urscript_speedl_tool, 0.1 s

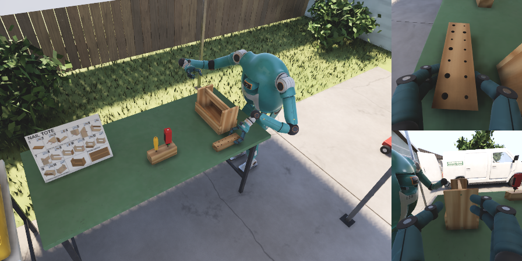R 67 1135 1871, 53 1 -85, -85 0 -53, 50, tips 0 -34 145, 12 33 146, -12 33 146. L 336 1329 1354, -65 62 -43, -56 -1 83, 53, tips 0 35 145, 12 -35 147, -12 -35 146. Base. Camera 1359, 3 68 73, 100 -5 0

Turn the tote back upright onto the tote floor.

speedl(in_tool([0.000, 0.000, 0.000, 0.00, 0.00, 0.00]), a=5) # right
rq_move(154) # right
set_thumb([0.000, 0.000, 0.000]) # right
set_index([0.000, 0.000, 0.000]) # right
set_middle([0.000, 0.000, 0.000]) # right
speedl(in_tool([-0.014, -0.003, 0.011, 0.00, 0.00, 0.00]), a=5) # left
rq_move(177) # left
set_thumb([0.000, 0.000, 0.000]) # left
set_index([0.000, 0.000, 0.000]) # left
set_middle([0.000, 0.000, 0.000]) # left
set_base([0.000, 0.000, 0.00])
